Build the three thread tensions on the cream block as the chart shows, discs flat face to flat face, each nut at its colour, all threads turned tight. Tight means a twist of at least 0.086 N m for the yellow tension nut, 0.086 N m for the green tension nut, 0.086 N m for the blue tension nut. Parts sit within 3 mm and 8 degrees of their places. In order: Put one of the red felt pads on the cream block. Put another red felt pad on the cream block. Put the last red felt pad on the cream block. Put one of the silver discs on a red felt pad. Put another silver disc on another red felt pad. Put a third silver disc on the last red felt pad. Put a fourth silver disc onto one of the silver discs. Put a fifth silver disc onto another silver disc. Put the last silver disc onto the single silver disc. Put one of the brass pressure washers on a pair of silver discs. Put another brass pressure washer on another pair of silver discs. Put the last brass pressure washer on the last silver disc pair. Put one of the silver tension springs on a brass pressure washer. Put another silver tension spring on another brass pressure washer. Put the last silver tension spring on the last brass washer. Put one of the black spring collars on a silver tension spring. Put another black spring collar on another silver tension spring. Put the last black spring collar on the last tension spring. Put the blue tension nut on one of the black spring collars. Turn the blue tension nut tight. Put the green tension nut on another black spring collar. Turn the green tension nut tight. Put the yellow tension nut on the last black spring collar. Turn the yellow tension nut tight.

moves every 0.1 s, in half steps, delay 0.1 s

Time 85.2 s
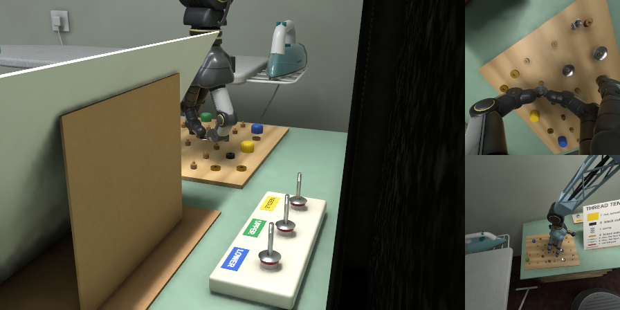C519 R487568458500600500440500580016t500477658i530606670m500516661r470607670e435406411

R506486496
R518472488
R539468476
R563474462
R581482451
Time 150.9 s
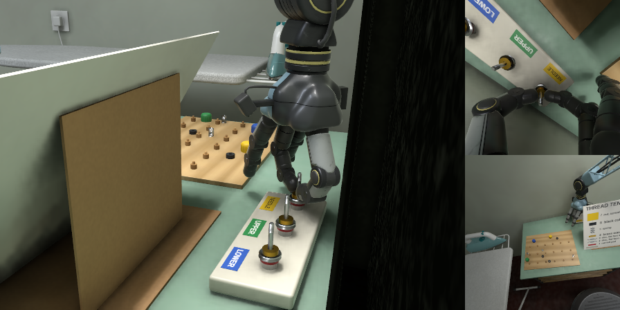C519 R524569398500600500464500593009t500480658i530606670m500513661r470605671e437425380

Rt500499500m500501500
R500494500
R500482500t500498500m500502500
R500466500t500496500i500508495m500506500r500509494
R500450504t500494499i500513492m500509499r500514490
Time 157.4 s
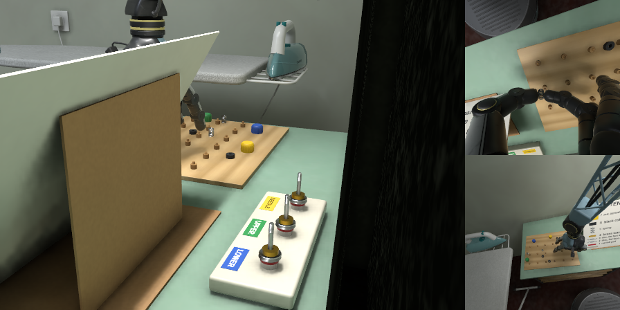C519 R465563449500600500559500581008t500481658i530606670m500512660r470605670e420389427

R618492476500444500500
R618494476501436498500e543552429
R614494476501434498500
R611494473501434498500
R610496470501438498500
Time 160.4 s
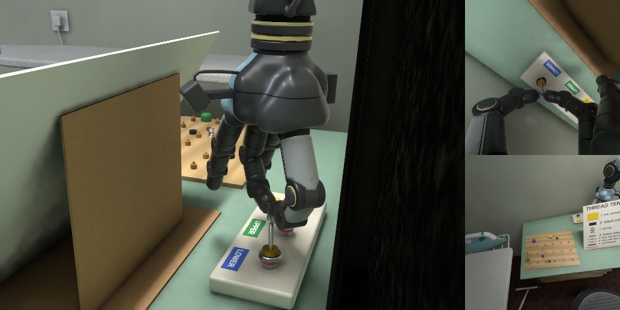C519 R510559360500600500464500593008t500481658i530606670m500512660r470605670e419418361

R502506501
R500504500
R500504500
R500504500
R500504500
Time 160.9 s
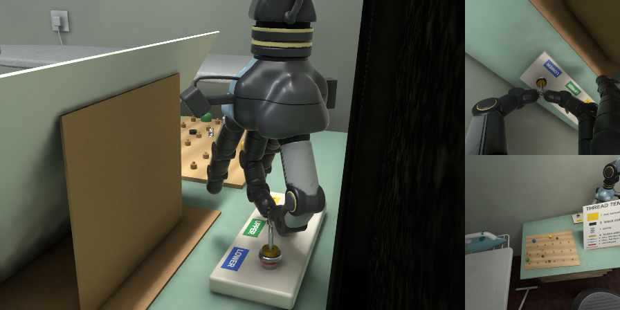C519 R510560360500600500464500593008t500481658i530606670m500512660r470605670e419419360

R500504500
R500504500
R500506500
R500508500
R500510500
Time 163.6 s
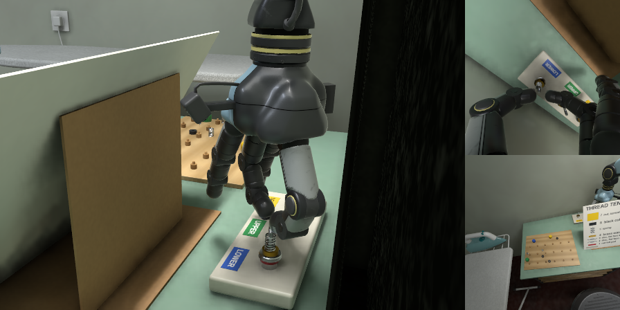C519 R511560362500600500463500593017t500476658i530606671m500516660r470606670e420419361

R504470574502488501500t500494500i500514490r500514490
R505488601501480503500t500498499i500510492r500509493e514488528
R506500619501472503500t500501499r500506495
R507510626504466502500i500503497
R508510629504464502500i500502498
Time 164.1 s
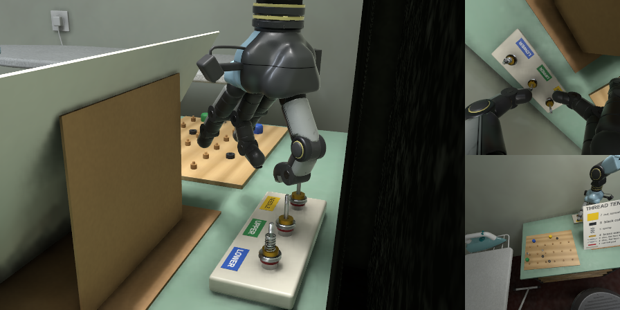C519 R512555386499600501447499585034t500470657i530623658m500528660r470623658e421414368

R505510631503462503500r500501499
R502510628503460503500
R497510628504458502500
R491510628504460502500
R486510630502462501500
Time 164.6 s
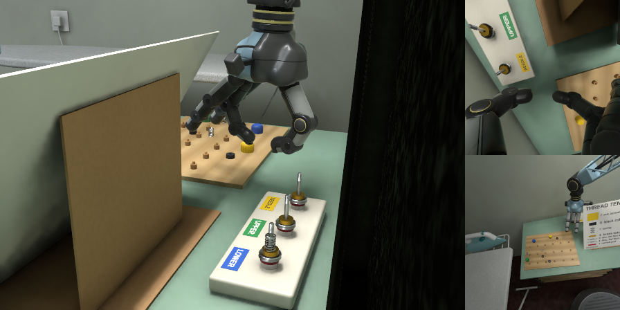C519 R511558420496600503420496560034t500470658i530624657m500528660r470624657e431416379

R481510630501464503500
R476510627501466503500e532514545
R470510625503472503500e530512546
R463510622502478501500e526504555
R458508624502486501500
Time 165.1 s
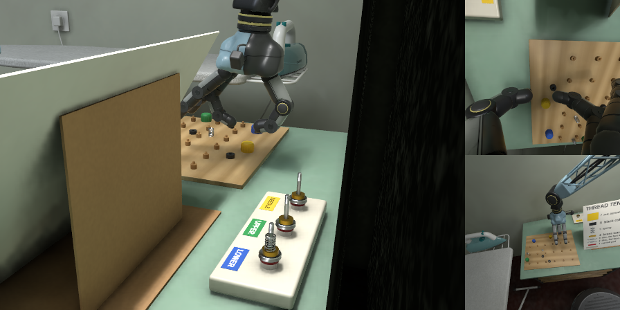C519 R505561453493600502406493534034t500470658i530624657m500528660r470624657e439419392

R454508622
R455510616
R455512605
R460514594
R469520574
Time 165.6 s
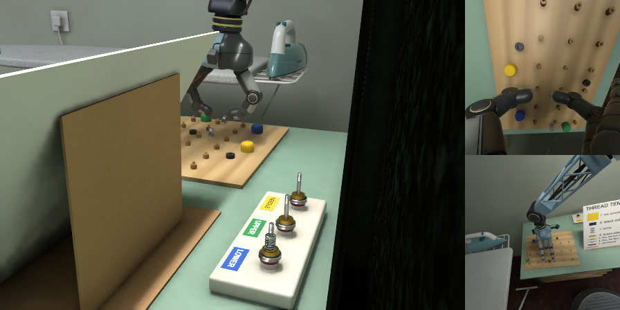C519 R493564483493600502405493530034t500470658i530624657m500528660r470624657e444418411

R477526556500498500500
R488528532
R493524515
R498514505
hold
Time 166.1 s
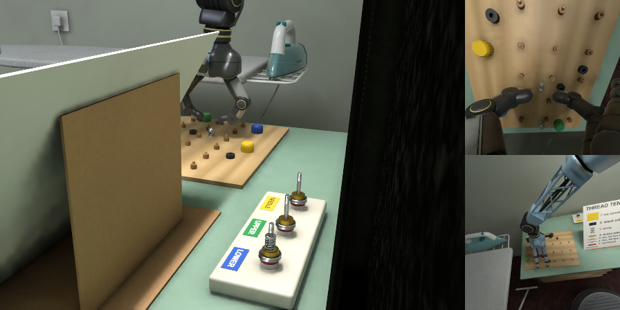C519 R488570494493600502405493529034t500470658i530624657m500528660r470624657e448421421

R501500498
R499500497
hold
hold
hold
R499500497
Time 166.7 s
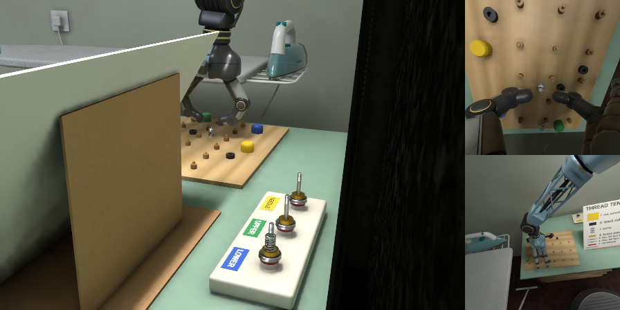C519 R488570494493600502405493529034t500470658i530624657m500528660r470624657e448422421

hold
hold
hold
R499510502t500503500m500497500
R499522502t500505500m500495500
R499526502
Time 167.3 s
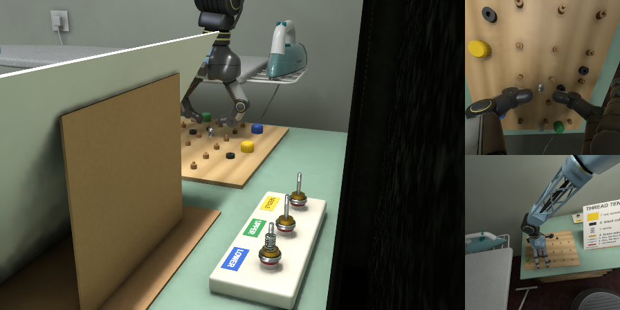C519 R488572494493600502405493529031t500472658i530624657m500526660r470624657e448422421

R500522500t500503500m500495500
R500516500t500503500m500495500
R500512500m500495500
Rt500503500m500495500
Rt500504500m500495500
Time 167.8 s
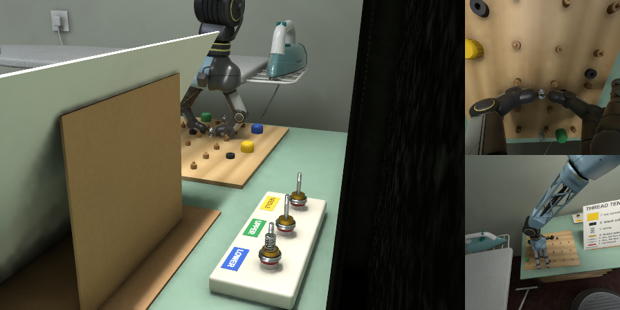C519 R488577494493600502405493529019t500476658i530624657m500519660r470624657e451425422

Rt500504500m500495500
Rt500504500m500495500
Rt500504500m500495500
Rt500500499m500499500
R500496500t500501498i500497503m500497498r500497502
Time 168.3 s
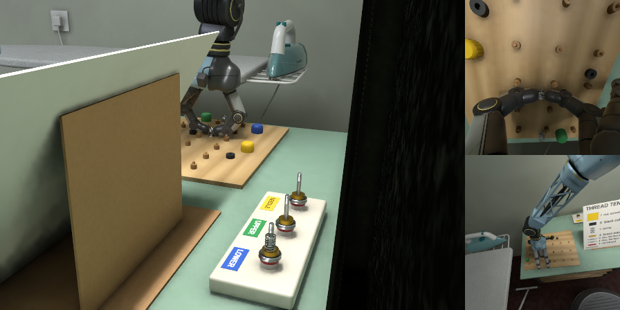C519 R488577494493600502405493529009t500481659i530624657m500513661r470624657e451425422

R500490500i500494505r500493506
R498480499t500503499i500493506m500496498r500493506
R497474501i500492506r500493505
R499470502i500492506r500492506
R500470500i500492506r500492505
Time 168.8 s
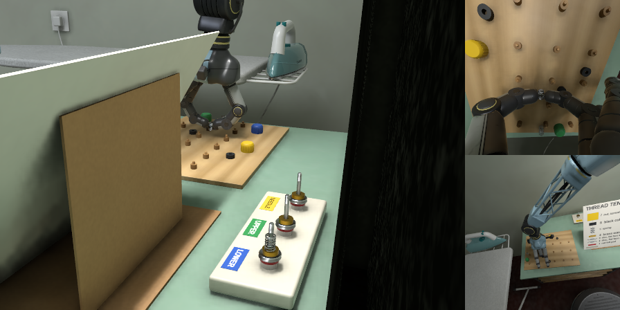C519 R488572494493600502405493529008t500481658i530616664m500513660r470615664e449423422

R501482498i500492505m500496498r500493504
Ri500494504r500494504
R500500500
hold
R501496498
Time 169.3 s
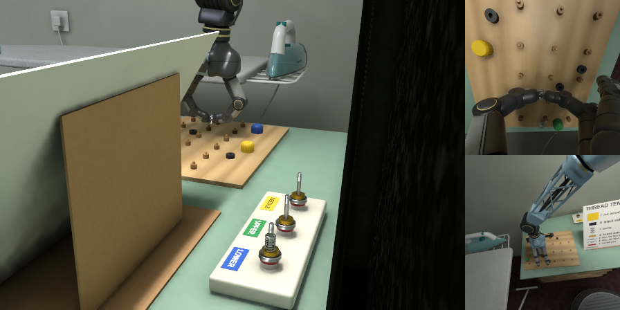C519 R488569494493600502405493529008t500481658i530607670m500513660r470606670e448421421

R503486493500502500500
R509474484
R519468462500506500500
R533470440500510500500e485492450
R549478415502516501500e487498437
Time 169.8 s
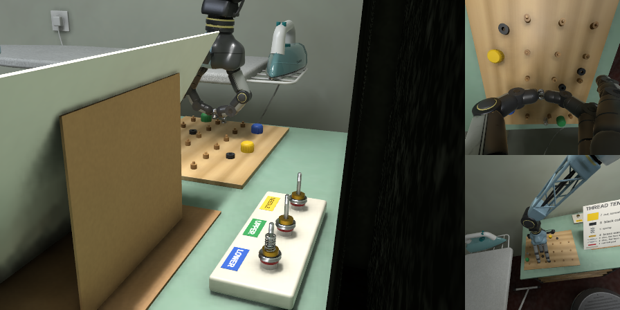C519 R491564488494600502406493532008t500481658i530606671m500513660r470606671e446418418

R557486398502522501500e489504436
R562490392500528500500
R559494388500530500500
R556492385500532500500
R550490382500534500500
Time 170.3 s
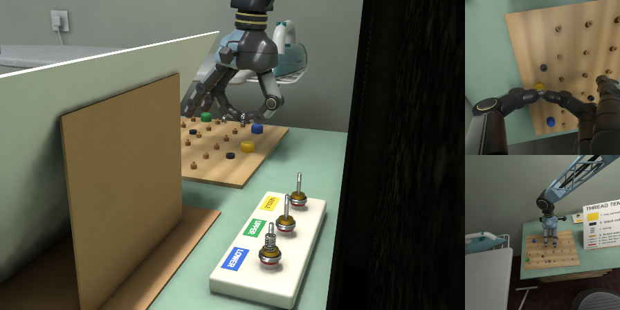C519 R506561461494600504415492553008t500481658i530606671m500513660r470606671e442418401

R542490381498536499500
R534492379498536499500
R526492378500536500500
R520492373500534500500
R512492371498534499500
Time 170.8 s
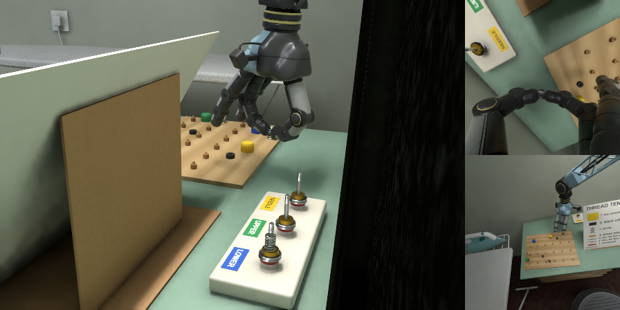C519 R516558430495600506437492577008t500481658i530606671m500513660r470606671e437419388

R504490375498534499500e467496446
R498490377498530499500e467498446
R496492376500528500500e467500450
R496494386500524500500
R494496401498518499500
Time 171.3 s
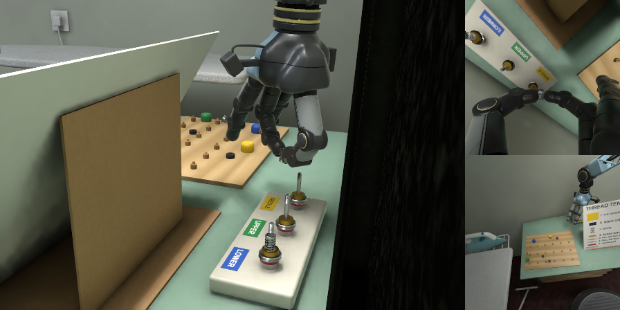C519 R518556396497600507462492592008t500481658i530606671m500513660r470606671e429418374

R495502419498514499500
R497506437500510500500
R499512458
R499514478498502499500
R500510491498502499500
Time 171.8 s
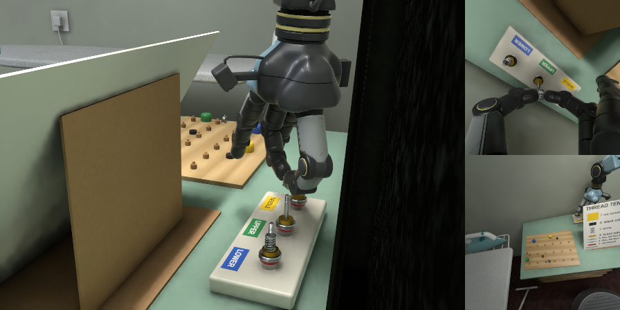C519 R517558379498600507470492595008t500481658i530606671m500513660r470606671e425420366

hold
hold
hold
hold
R500502500
R502506501
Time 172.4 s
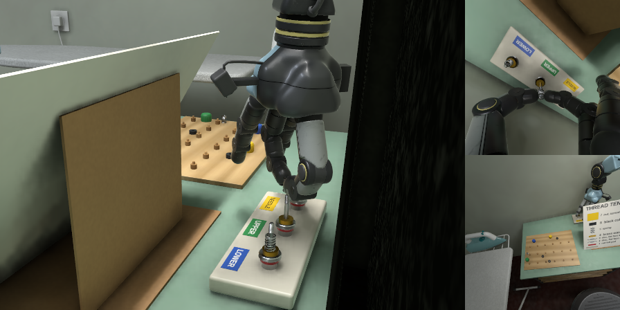C519 R517558378498600507471493595008t500481658i530606671m500513660r470606671e425420366

R502506501
R500506500
R498504499
R500504500
R500504500
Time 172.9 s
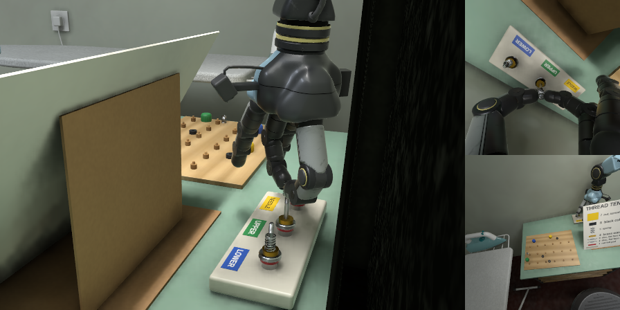C519 R517560378498600507471493595008t500481658i530606671m500513660r470606671e426421366

R500504500
R500506500
R500506500
R500508500
R500510500
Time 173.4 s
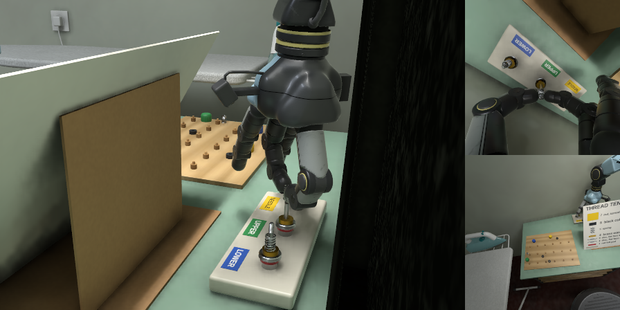C519 R517561378498600507471493595008t500481658i530606671m500513660r470606671e426422366

R500512500
R500512500
R500510500
R500510500
R500510500
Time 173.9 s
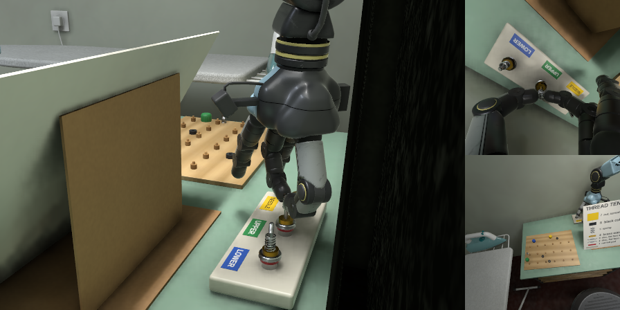C519 R517564378498600507471493595008t500481658i530606671m500513660r470606671e427424365

R499512502
R499512502
R500510500
R500508500
R500506500
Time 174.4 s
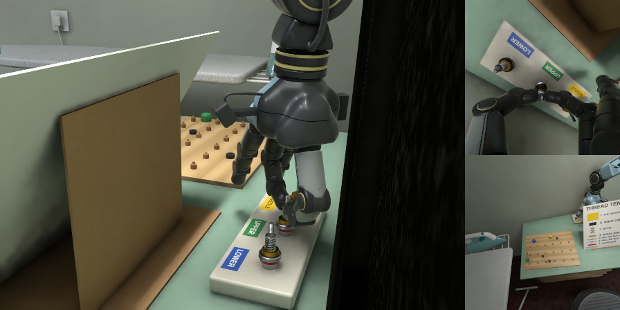C519 R517567379498600507471493595008t500481658i530606671m500513660r470606671e428425365

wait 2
R498500499
hold
R500500500t500501500i500499500
Rm500499500
R500498500t500499500i500501500m500501500
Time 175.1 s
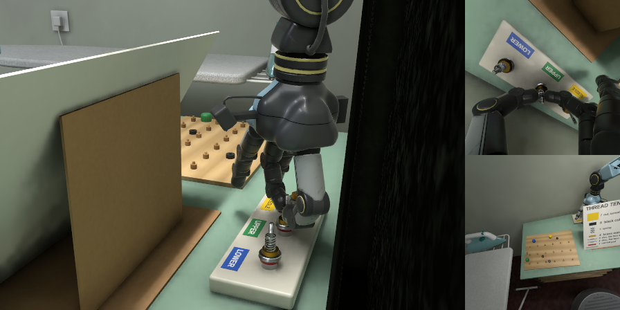C519 R517568379498600507471493595008t500481658i530605671m500512660r470606671e428426365

R500496500i500501500
R500494500t500499500m500501500
R500482500t500499500m500501500
R499468502t500496500m500503500
R500452509t500493500i500506496m500508500r500506496
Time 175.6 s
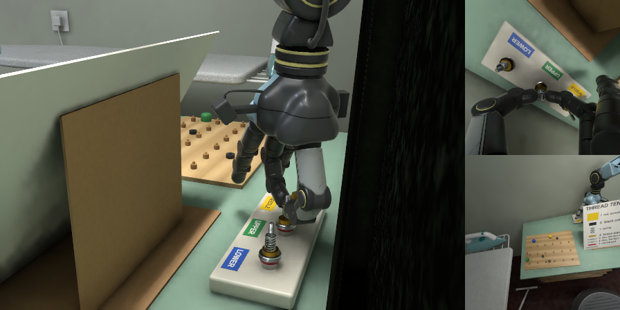C519 R517565379498600507471493595012t500479658i530606671m500515660r470606671e428425365

R504446521t500491500i500512492m500511500r500512492
R507454547499498502500t500492500i500513490m500510500r500514490
R509470572t500496500i500511491r500511491
R514488601500496500500t500499500i500505496r500507494
R516500617500496500500r500505496
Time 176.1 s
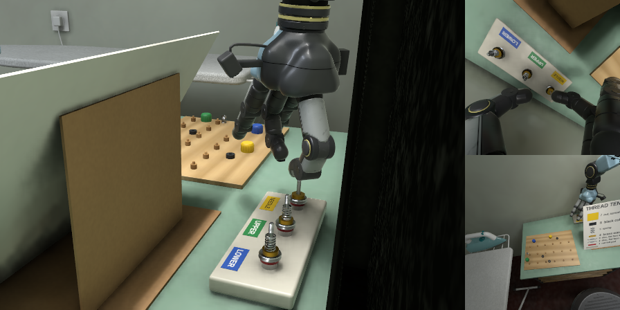C519 R519555390498600506470493595033t500470658i530618663m500527660r470620660e427418371

R516506626498494499500i500505496e536500556
R517508628498494499500i500503497
R511508628498494499500i500502498
R506508628498494499500i500503497
R499508629498492499500
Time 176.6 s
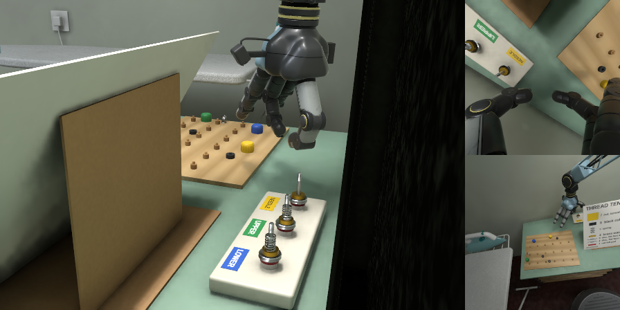C519 R522557424498600504465495594033t500470658i530622660m500527660r470624657e436417387

R491510628500492500500
R479510624500492500500
R468508621499492497500
R456506618499492497500
R447508614498492499500
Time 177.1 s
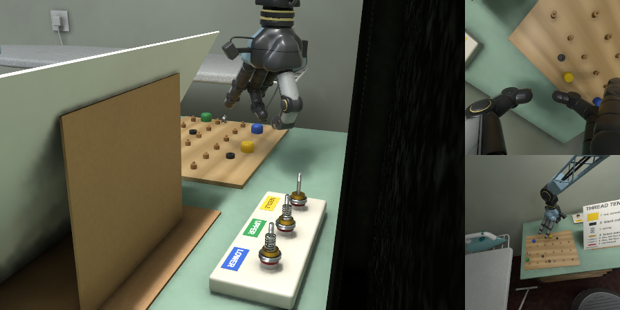C519 R517559457499600503459497591033t500470658i530622660m500527660r470624657e442416406

R445510613498492499500
R448508617498494499500
R455506620500494500500
R461508621500494500500
R469510622500494500500e511514573
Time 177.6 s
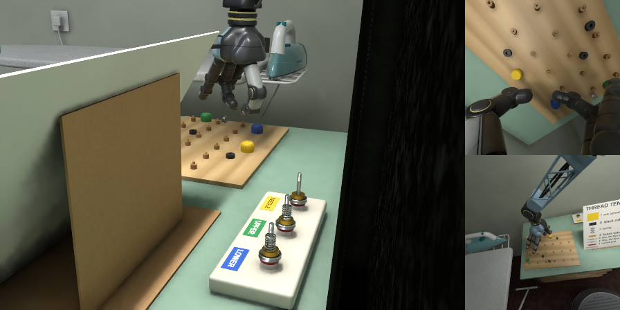C519 R503561487499600501453499588033t500470658i530622660m500527660r470624657e443413425

R474510622498494499500e513520574
R481512612499494497500
R484514600501496498500
R485520577
R490524561
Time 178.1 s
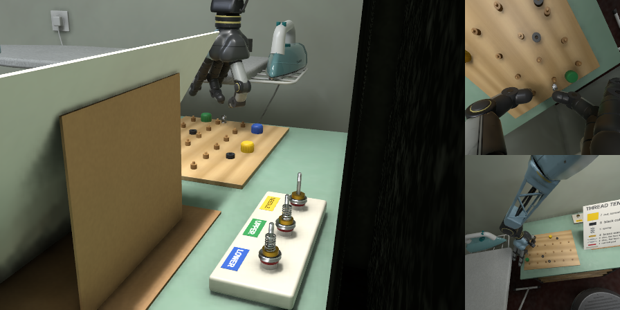C519 R497565515500600499449500586033t500470658i530622659m500527660r470617663e446418445

R494526543500500500500r500509492
R497522525r500510491
R500512509r500508493
Rr500509492
R502498505r500508492
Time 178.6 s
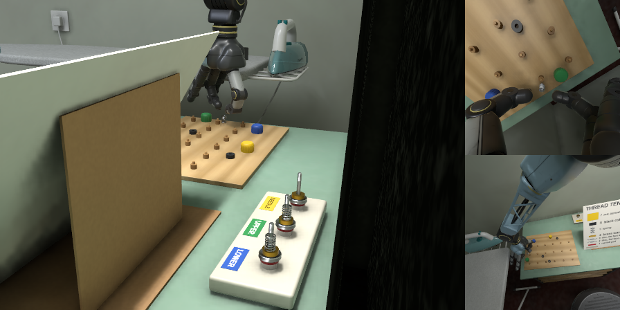C519 R495571522500600500448499585033t500470658i530622659m500527660r470622659e448423451

Rr500507493
R503498503t500502500i500503497m500498500r500502497
R503508503t500505500m500495500r500502498
R502518505t500505500m500495500r500502498
R500524504t500504500i500503497m500495500
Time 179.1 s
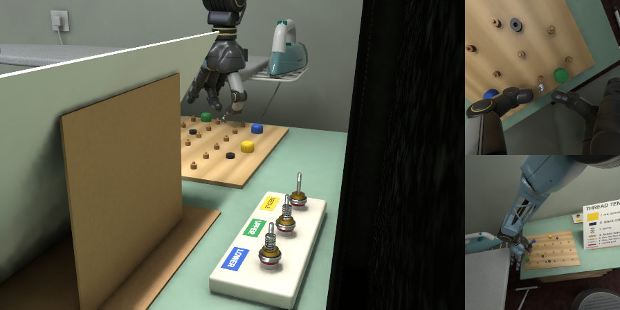C519 R495572522500600501447499585028t500473658i530622660m500524660r470620661e448423452

R502522505t500503500m500495500
R502518505t500503500m500495500
R502508505t500503500m500495500
Rt500504500m500495500
Rt500504500m500495500
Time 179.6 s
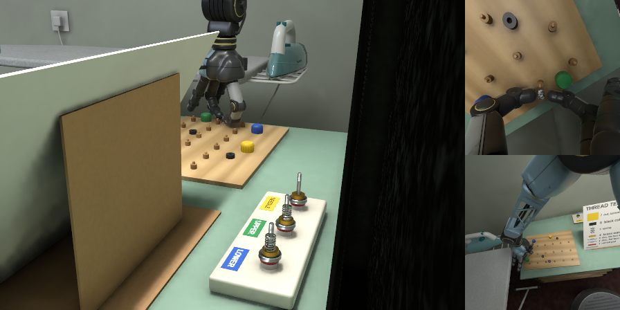C519 R495577523500600502448499585016t500477658i530621660m500517660r470619662e449426453

Rt500504500m500495500
Rt500504500m500495500
Rt500500499m500498499r500505495
Rt500501498i500501499m500496497r500502498
Ri500498502r500499500
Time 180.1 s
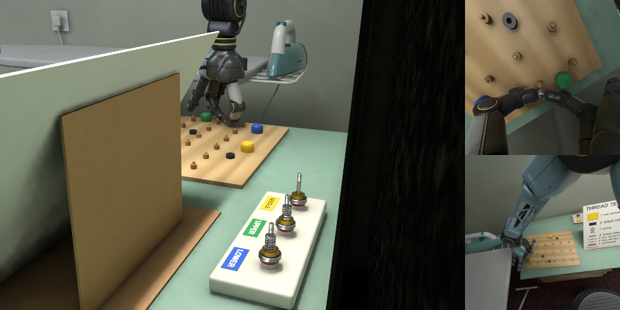C519 R495577523500600502448499585009t500480659i530621661m500513661r470618663e449426453

Rt500504498i500496503m500495498r500499500
R503494503i500496503r500501499
R504490502r500503498
R504480502t500503499i500495503r500504497
R504468502
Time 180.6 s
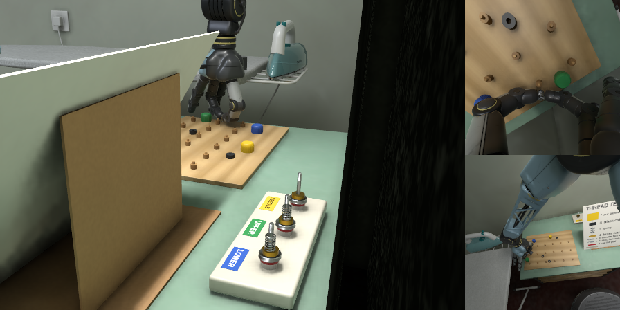C519 R495576523500600501448500585008t500481658i530615665m500512660r470609670e449426453

R503460503i500495503
R503460503i500494504r500503497
R503472503
Rr500501499
Ri500498501r500500499
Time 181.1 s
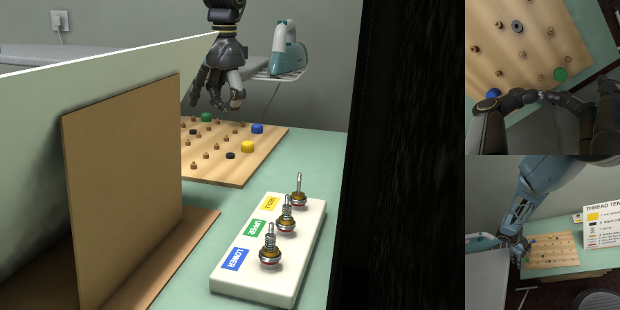C519 R495570522500600499448501585008t500481658i530607670m500512660r470605672e447422452

hold
R503492503
R504480495
R507466484
R515460456502504501500
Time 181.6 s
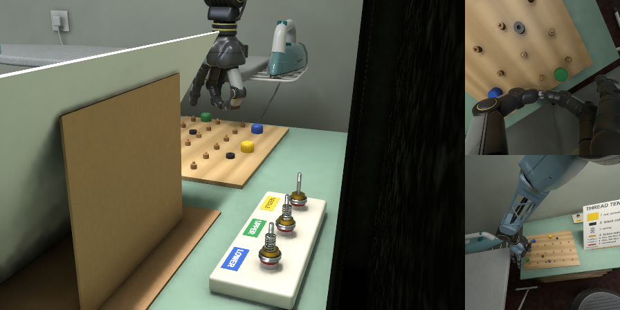C519 R496568521500600499448501585008t500481658i530605671m500512660r470599674e447421452

R526464428502506501500
R533474397
R536484376501506503500t500502499r500503499
R537490368501508503500i500502499m500496498r500503499
R537492370i500503498r500503499
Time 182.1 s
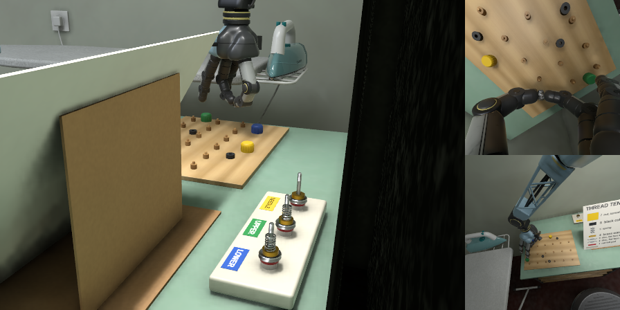C519 R503561498500600500451500587008t500481658i530605671m500512660r470606670e444415437

R537492370500506500500r500502499e491494417
R537490370498506499500e488496418
R537490370498508499500i500501499e488500424
R536492371500508500500i500502499r500501499e488502429
R534492371499506502500r500502499e487504431
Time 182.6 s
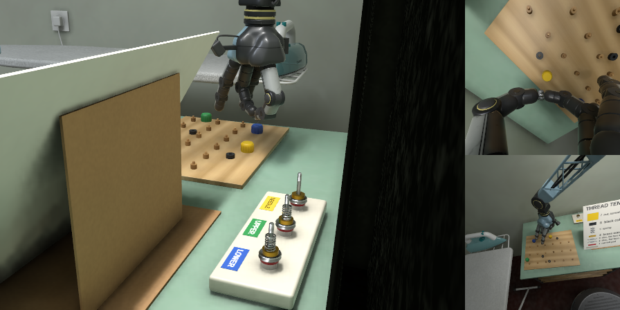C519 R512559467500600500455500589008t500481658i530608669m500512660r470608669e442414415

R533492368497506501500e487506431
R532492370498506499500e485508432
R530492369500506500500e484508434
R528492370500506500500e482510437
R521492374500506500500
